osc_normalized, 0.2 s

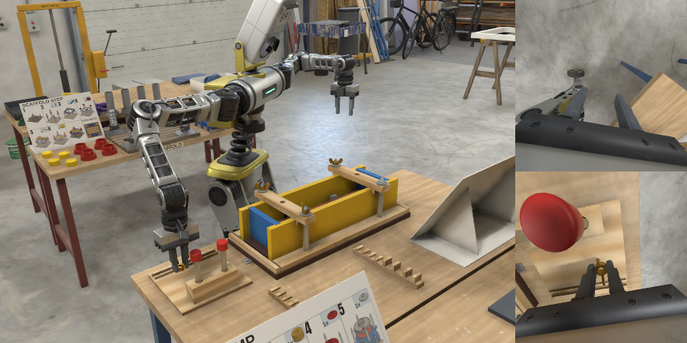R 142 -661 876, 0 -1 -100, -43 -90 1, 20. L 268 399 1031, 0 0 -100, 99 -15 0, 50. Base. Camera 857 -1526 1604, -43 81 -39, 89 45 -5

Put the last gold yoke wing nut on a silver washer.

[0.195, 0.253, 0.138, -0.005, -0.004, 0.116, 1.00, 0.000, 0.000, 0.000, 0.000, 0.000, 0.000, 0.08, 0.000, 0.000, 0.000]
